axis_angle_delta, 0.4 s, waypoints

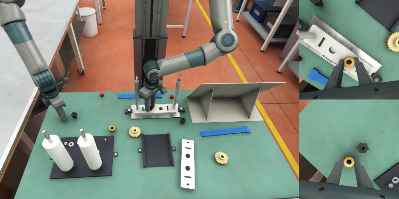R 480 -495 791, -1 0 -100, 76 65 0, 33. L 445 -34 800, 0 0 -100, 71 -71 0, 33. Base. Camera 1111 -111 1602, -67 7 -74, 7 100 4

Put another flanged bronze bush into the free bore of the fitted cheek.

right position: 0.1 -0.1 -0.1; rotation: -0.70 -0.69 -0.19 0.2; gripper: 2.3
left position: -0.1 0.1 -0.2; rotation: -0.60 0.77 0.24 0.1; gripper: 0.0
base: 0.0 0.0 0.0
